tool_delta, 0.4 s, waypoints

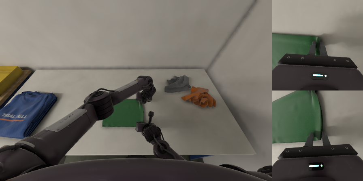R 37 690 254, -19 82 54, 97 22 0, 28. L 31 692 436, -23 94 26, 97 23 0, 13. Base. Head 0 52. Camera 1510, 0 79 61, 100 0 0

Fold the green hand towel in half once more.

R499491504502500501480 L500492503501500500493 B500500500 E499500
